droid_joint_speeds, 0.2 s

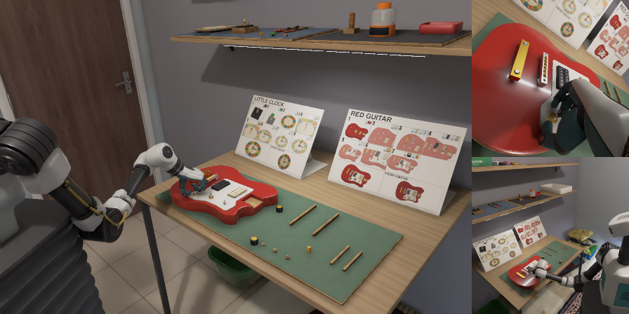R joints 24 -1 85 -26 -80 45, 556 -284 834, 0 0 -100, 69 -72 0, 14, tips 18 27 106, 17 67 108, 6 43 74, -10 40 66, -21 39 59. Torso joints 348. Base. Camera -516 -793 1504, 87 27 -41, 27 -96 -8

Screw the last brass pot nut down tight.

[-0.02, 0.01, 0.04, 0.05, 0.02, -0.09, 0.87, 0.000, 0.000, 0.000, 0.000, 0.000, 0.000, 0.000, 0.000, 0.000, 0.000, 0.000, 0.000, 0.000, 0.000, 0.000, 0.000, 0.000, 0.000, 0.00]
